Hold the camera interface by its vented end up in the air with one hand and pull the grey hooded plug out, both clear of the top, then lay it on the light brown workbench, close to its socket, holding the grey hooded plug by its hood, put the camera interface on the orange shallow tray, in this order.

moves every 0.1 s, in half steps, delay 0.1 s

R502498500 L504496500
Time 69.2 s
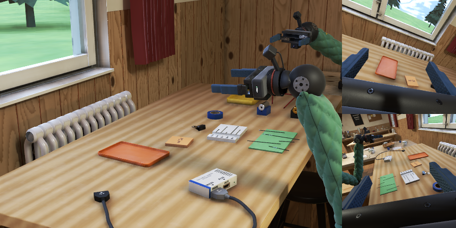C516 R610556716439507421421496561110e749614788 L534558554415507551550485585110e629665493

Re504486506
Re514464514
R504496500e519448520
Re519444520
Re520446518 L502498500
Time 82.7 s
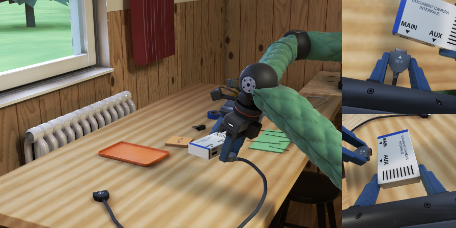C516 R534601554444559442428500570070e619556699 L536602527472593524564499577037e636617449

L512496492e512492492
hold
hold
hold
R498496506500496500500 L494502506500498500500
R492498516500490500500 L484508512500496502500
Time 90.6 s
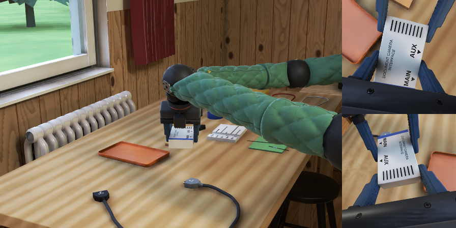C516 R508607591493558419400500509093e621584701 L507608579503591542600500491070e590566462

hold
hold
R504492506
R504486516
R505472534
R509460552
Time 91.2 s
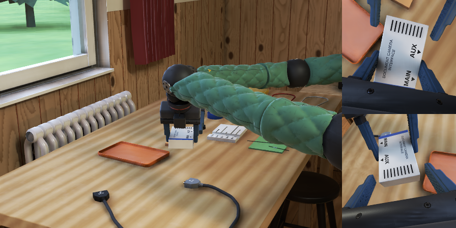C516 R509604594493558419400500509094e622583703 L507608580503591542600501491070e590566462

R520452569 L500494502500498500500
R536450577 L496496504500494500500
R550452577 L488496508500486500500
R558456575 L478498511500478500500
R560460572 L470498515500470502500
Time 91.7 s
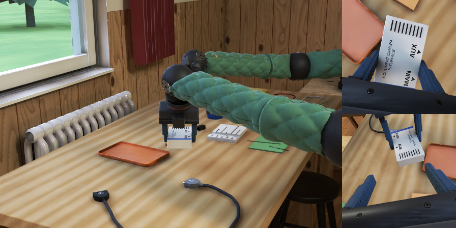C516 R518593612492558419400499509094e629580723 L504608581500591542600500500070e589564463

R560462570 L464500517500464502500
R551468555 L464498519500462500500
R535476539 L462498519502462500500
R521486521 L462500517502462500500
R510492508 L462502515500462500500e469454531
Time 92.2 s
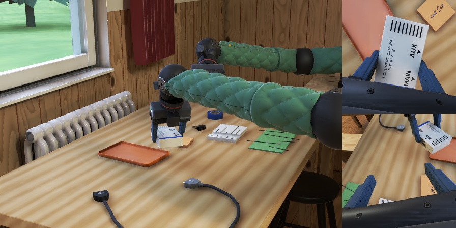C516 R528587625492558419400500509094e637578737 L494610586486590540594500533070e584555467

L462500517500462502500e467452535
L462498519500462502500e465450539
R504496500 L462496519500462502500e467448539
L464498517500462500500e463448547
L464498517500462500500e463450549
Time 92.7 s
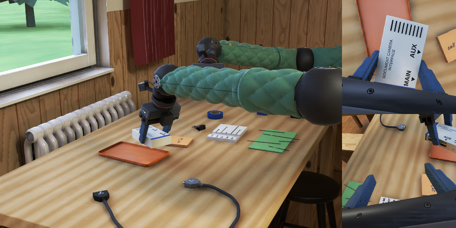C516 R529587625493558419400500509094e638578737 L483611591473591533578500562070e578545475

L464498517500462500500
L466504515500464502500
L468512513500466502500
R504496502 L478520509500476500500
L490522506500488500500
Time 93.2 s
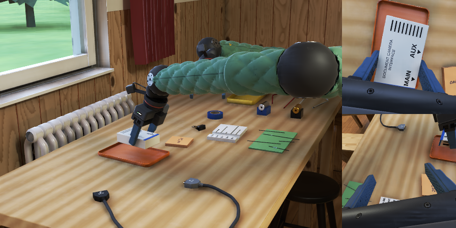C516 R529587625493558419400500509094e637578737 L474614595465591523556500583070e571535485

L500516500
L504508498
hold
R502496500
hold
hold
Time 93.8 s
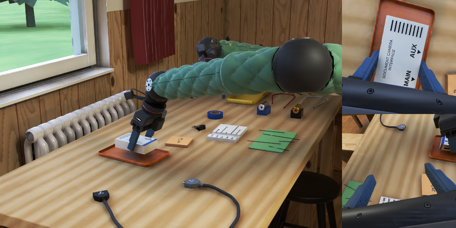C516 R529587625493558419400500509094e637578737 L473618595465591523555500583070e570535486

hold
L504492500
R504496500
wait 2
L502494500
hold
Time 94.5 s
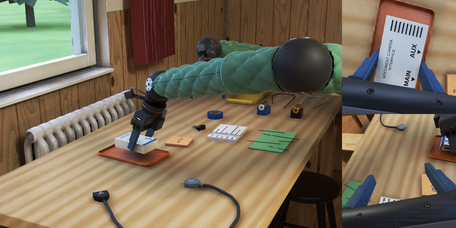C516 R529587625493558419400500509094e638578737 L473617595465591523555500583070e570535486

L502502500
L504510500
L504518500500498500500
L502520500
L502516500
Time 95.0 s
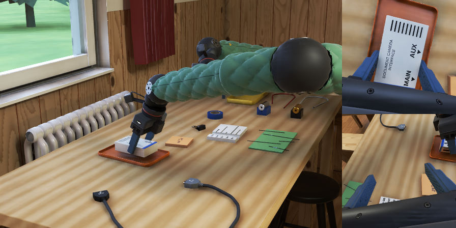C516 R529587625493558419400500509094e638578737 L473621595465591523554500584070e569535487

L504510500
hold
hold
L504496498500500502500
hold
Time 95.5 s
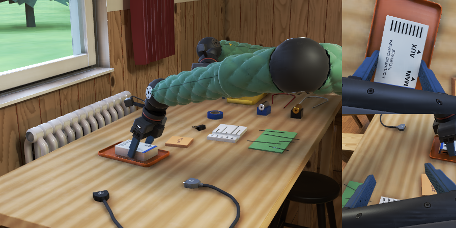C516 R529587625493558419400500509094e638578737 L473623595465591523554500584070e569535488

hold
L502496500
hold
L502498500
L502498500
hold
hold
L502498500500500502513
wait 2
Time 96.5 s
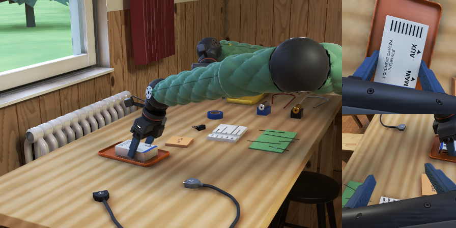C516 R529587625493558419400500509094e637578737 L473624595465591523554500584083e569535488

hold
L504490498
L508482496
L514466492e500506498
L522450487e510510484
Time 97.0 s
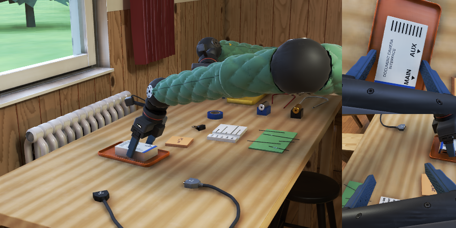C516 R529587625493558419400500509094e637578737 L474621594464591523554501584083e570536486

L527434479e519514472
L531428469
L531426461
L529434461
L521448467
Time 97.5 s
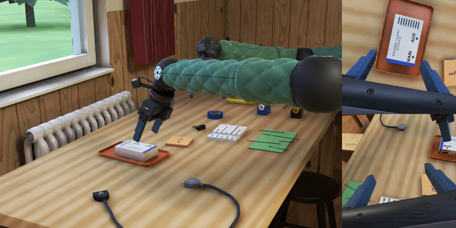C516 R529587625493558419400500509094e638578737 L481604586464590523554501584083e579544474

L517464476
L510480488
L506488496
hold
hold
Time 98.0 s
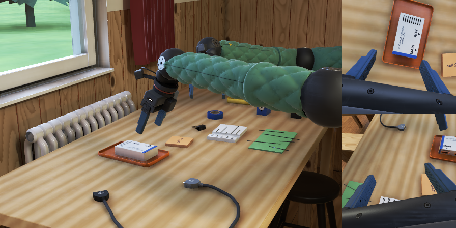C516 R529587625493558419400500509094e638578737 L482600583464591523554501584083e581547471

hold
hold
L502496500
hold
hold
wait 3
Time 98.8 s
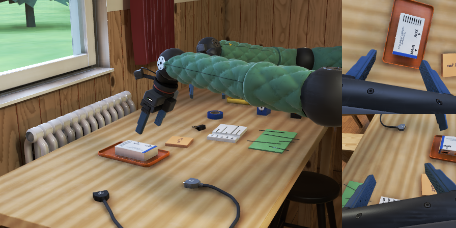C516 R529587625493558419400500509094e638578737 L482600583464591523554501584083e581547471

hold
hold
hold
hold
hold
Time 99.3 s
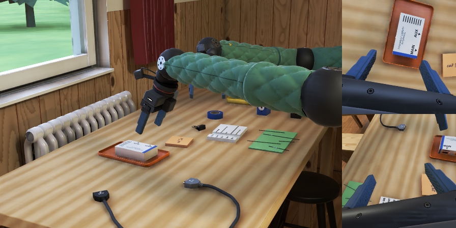C516 R529587625493558419400500509094e638578737 L482600583464591523554501584083e581547471

done
